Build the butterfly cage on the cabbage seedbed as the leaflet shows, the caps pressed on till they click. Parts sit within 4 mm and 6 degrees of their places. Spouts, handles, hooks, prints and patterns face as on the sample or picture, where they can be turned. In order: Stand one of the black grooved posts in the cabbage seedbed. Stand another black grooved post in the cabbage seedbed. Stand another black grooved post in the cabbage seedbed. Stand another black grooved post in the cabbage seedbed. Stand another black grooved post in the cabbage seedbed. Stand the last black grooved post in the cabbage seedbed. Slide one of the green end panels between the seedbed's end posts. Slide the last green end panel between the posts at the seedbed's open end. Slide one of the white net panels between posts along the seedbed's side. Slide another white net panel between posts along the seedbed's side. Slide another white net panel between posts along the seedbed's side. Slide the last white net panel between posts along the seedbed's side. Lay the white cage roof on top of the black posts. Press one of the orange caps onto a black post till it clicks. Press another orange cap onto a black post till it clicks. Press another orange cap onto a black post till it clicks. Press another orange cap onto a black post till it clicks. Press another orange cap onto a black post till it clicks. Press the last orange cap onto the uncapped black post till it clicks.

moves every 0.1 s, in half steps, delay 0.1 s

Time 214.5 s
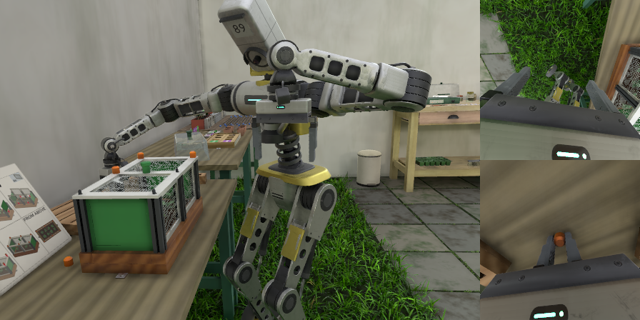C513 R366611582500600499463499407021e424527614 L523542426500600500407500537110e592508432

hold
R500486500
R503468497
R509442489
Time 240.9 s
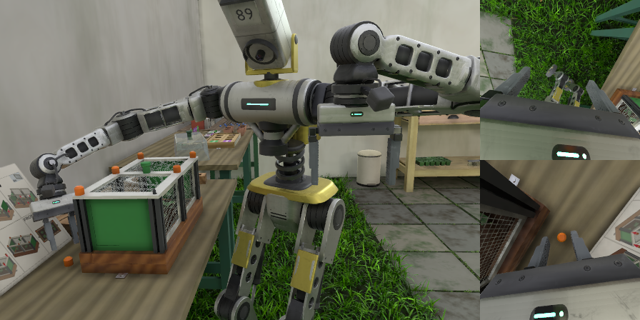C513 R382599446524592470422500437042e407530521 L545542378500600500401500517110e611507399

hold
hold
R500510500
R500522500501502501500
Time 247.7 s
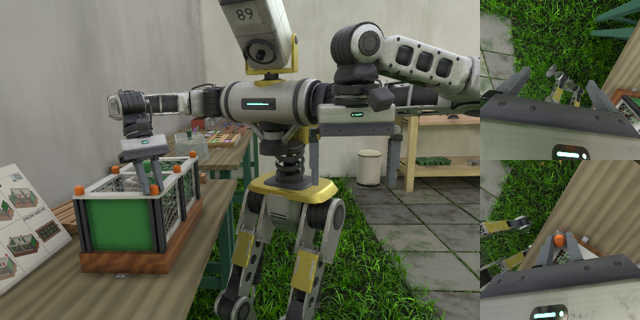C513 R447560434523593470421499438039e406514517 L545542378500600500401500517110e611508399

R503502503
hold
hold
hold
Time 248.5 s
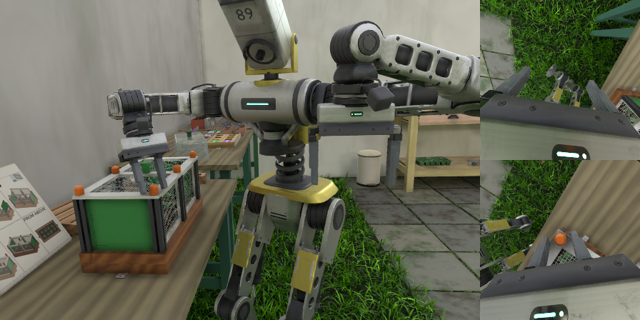C513 R447559434523593471421500438042e406513517 L545542378500600500401500517110e611507399

R480438516503500503510
R455444537505500506500e498470535
R430462557508500506511e497476555
R414484570511500506500
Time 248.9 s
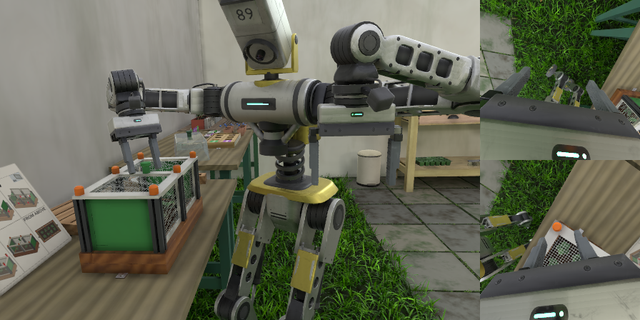C513 R440547440520594473421499438064e406508520 L545542378500600500401500517110e611507399

R410500571511500509508
R410508571511500509500
R413512571511500509505
R413512571512500510500
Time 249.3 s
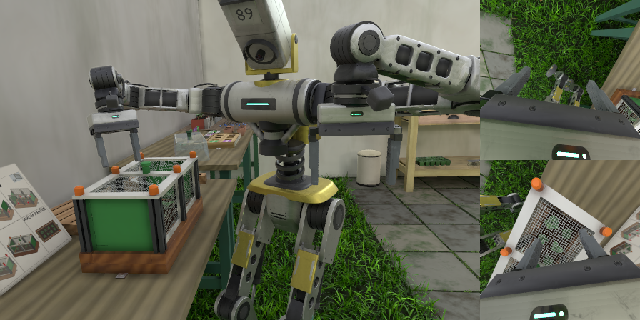C513 R421546455515597481421500438078e406508534 L545542378500600500401500517110e611507399

R410512571512500510500
R410512571511500509500
R412512572511500509500
R412512572512500510500
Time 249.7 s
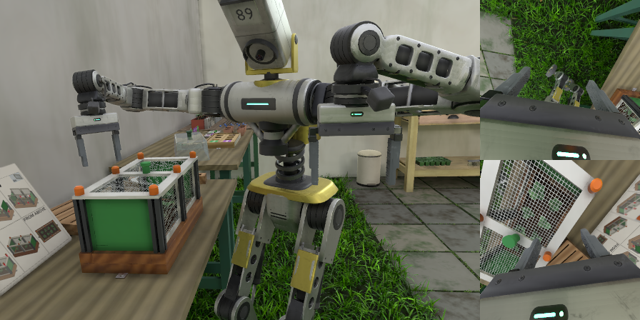C513 R402549470509599488422500438078e407509545 L545542378500600500401500517110e611507399

R413512571512500510503e509498530
R416510568511502509500
R423508561510502507500
R442508546508500506500
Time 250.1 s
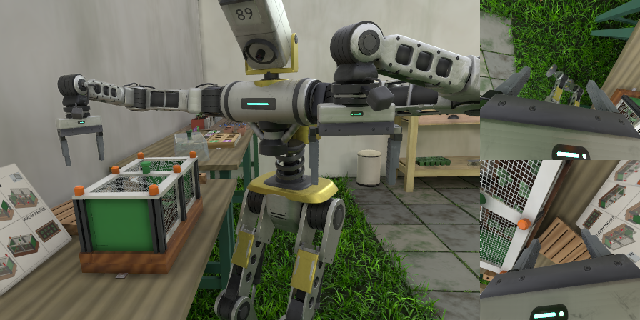C513 R384551485502600497421500438081e409510552 L545542378500600500401500517110e611507399

R464504529
R483502514503500503500
hold
hold
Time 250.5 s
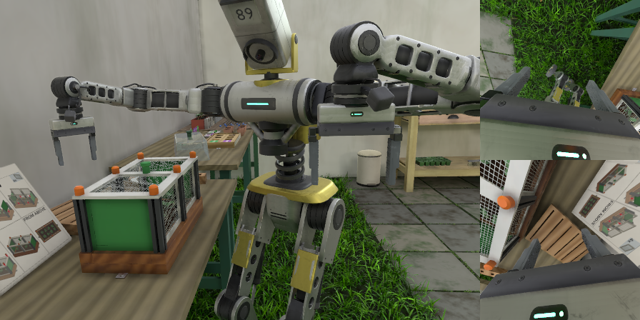C513 R377552490500600500421500438081e410510554 L545542378500600500401500517110e611507399

hold
hold
hold
hold
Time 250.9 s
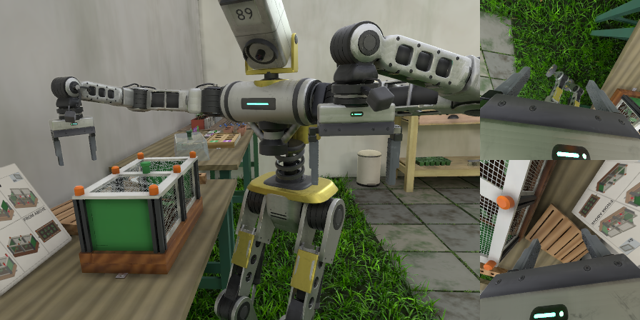C513 R377552490500600500421500438081e410510553 L545542378500600500401500517110e611507399

R500500497
hold
hold
hold
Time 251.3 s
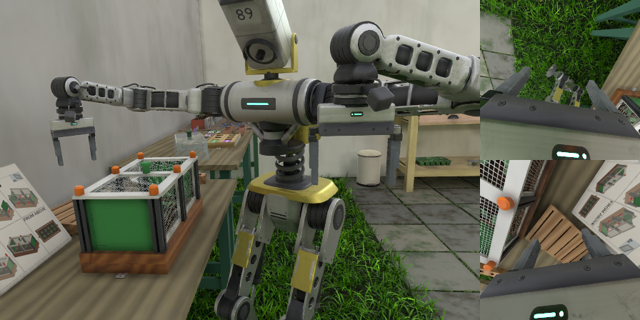C513 R377552490500600500421500438081e409510553 L545542378500600500401500517110e611507399

hold
hold
hold
hold
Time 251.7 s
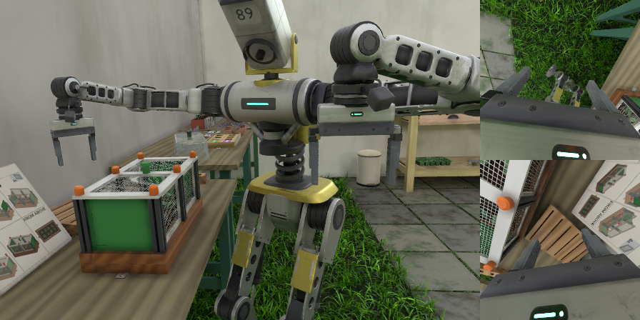C513 R377552490500600500421500438081e409510553 L545542378500600500401500517110e611507399

hold
hold
hold
hold
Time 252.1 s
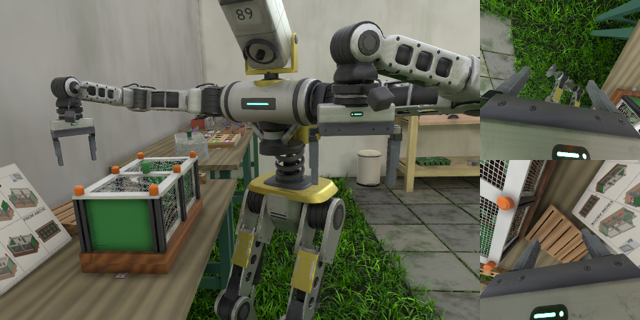C513 R377552490500600500421500438081e410510553 L545542378500600500401500517110e611507399

hold
hold
hold
hold
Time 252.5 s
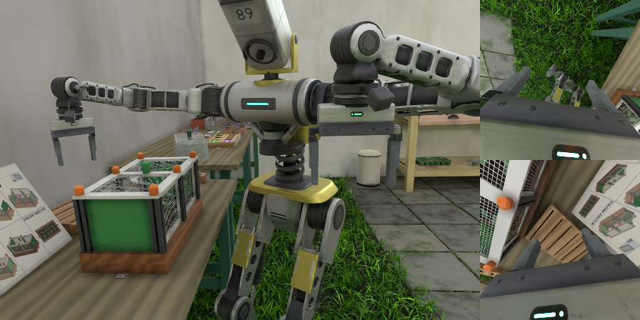C513 R377552490500600500421500438081e410510553 L545542378500600500401500517110e611507399

done
